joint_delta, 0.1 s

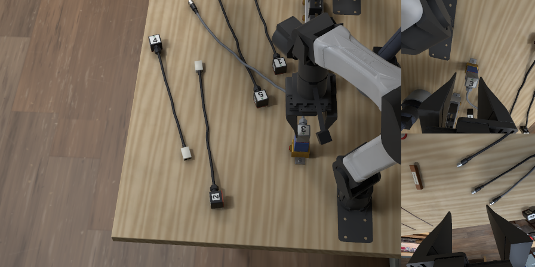R joints 1 26 73 82 90 1, 400 -292 119, -1 0 -100, -1 100 0, 75. L joints 52 -20 125 79 90 -37, 162 212 107, -4 5 -100, 100 2 -4, 49. Camera 272 926 1281, 8 -51 -86, -100 -8 -5

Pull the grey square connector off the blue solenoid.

L508498523468504492500
